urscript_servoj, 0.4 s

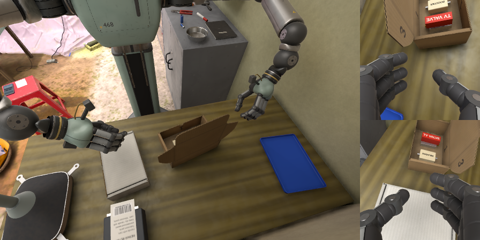R joints 96 51 -100 103 -48 32 126, 518 -87 211, -10 70 -71, 90 37 24, 30, tips 0 -24 145, 23 23 146, 0 23 146, -23 23 146. L joints 98 89 -108 102 -50 29 111, 497 398 159, 30 -60 -74, -95 -11 -30, 36, tips 0 28 145, 23 -26 147, 0 -26 146, -23 -26 147. Torso joints 737. Base. Camera 814 39 674, -54 16 -82, 25 97 2
servoj([1.6732, 0.8889, -1.7528, 1.8039, -0.8339, 0.5635, 2.1945]) # right
rq_move(195) # right
set_thumb([0.000, -0.024, 0.145]) # right
set_index([0.023, 0.023, 0.146]) # right
set_middle([0.000, 0.023, 0.146]) # right
set_ring([-0.023, 0.023, 0.146]) # right
servoj([1.7163, 1.5475, -1.8861, 1.7816, -0.8789, 0.5133, 1.9335]) # left
rq_move(183) # left
set_thumb([0.000, 0.028, 0.145]) # left
set_index([0.023, -0.026, 0.147]) # left
set_middle([0.000, -0.026, 0.146]) # left
set_ring([-0.023, -0.026, 0.147]) # left
set_torso([0.737])
set_base([0.000, 0.000, 0.0000])

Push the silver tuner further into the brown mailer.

servoj([1.4465, 0.6538, -1.5837, 1.4377, -0.6281, 0.7994, 2.4142]) # right
set_thumb([0.000, -0.025, 0.145]) # right
set_index([0.023, 0.022, 0.146]) # right
set_ring([-0.023, 0.022, 0.146]) # right
servoj([1.5601, 1.4892, -1.9126, 1.6499, -0.4601, 0.7715, 2.4596]) # left
set_thumb([0.000, 0.027, 0.145]) # left
set_torso([0.740])
set_base([0.000, 0.000, -0.0002])
